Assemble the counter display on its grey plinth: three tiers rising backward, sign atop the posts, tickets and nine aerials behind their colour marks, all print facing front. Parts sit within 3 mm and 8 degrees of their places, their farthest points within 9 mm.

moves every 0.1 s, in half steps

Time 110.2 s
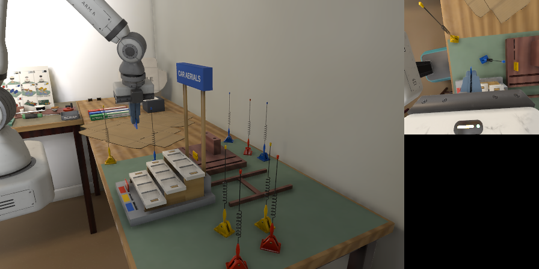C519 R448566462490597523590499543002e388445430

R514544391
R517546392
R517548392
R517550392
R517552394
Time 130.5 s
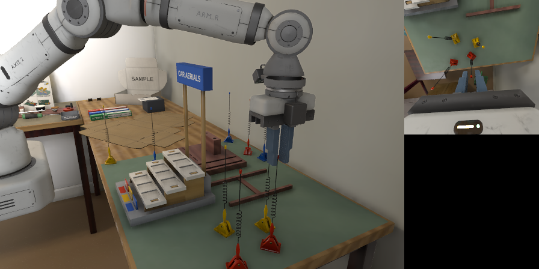C519 R536559374500600499592500538017e447489400

hold
hold
hold
hold
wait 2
R496484501
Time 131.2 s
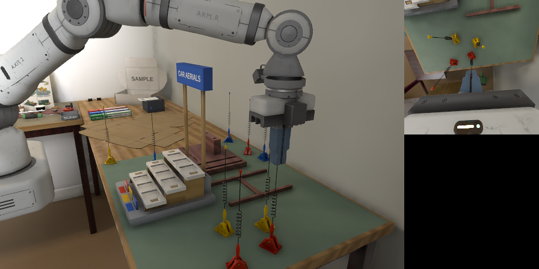C519 R536559374500600499592500538003e447489400

R489468501500498500500
R465454504500494500500
R440452504500488500500
R412454506500478500500
R395462507500468500500
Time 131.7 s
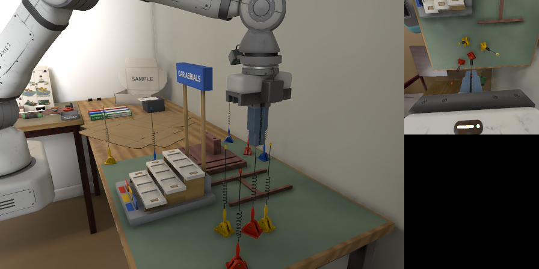C519 R522549375500600499587500549003e437476402

R386472510500462500500
R384478509499460502500
R383482511499460502500
R383486511501460503500
R383486517501460503500
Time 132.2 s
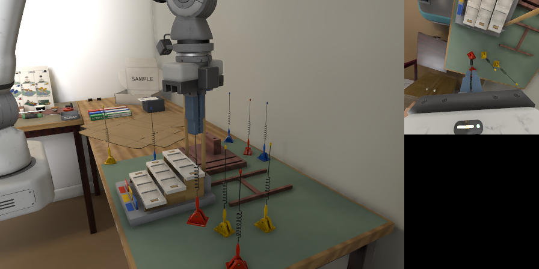C519 R494544378500600499566500575003e413456407

R384486522499460502500
R387488531500460500500
R393490539500460500500
R405492549501462503500
R417492557499464502500
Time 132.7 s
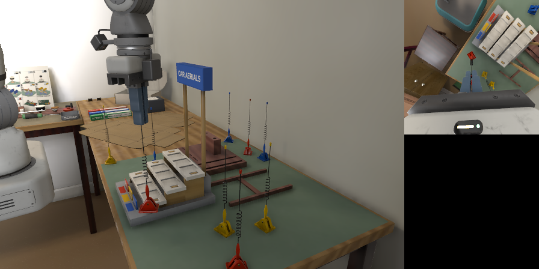C519 R467542387500600499537501593003e389445415

R431494571499466502500
R445496581500466500500
R461496597502466501500
R474494607502464501500
R493490613501470503500
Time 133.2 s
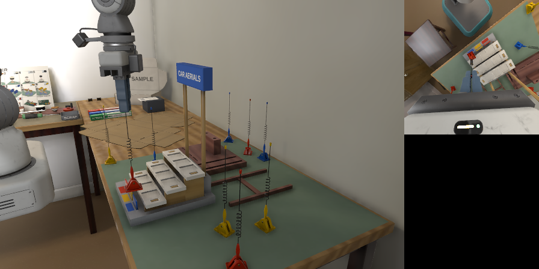C519 R456541410500600499507501600003e373442422

R512488613502478501500
R533486607
R546484601502496501500
R549490589
R545498575
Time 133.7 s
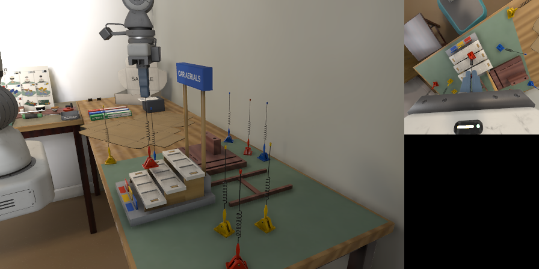C519 R464538435500600499500501600003e379443424

R530510551
R518514531
R507512511
R503504503
hold
hold
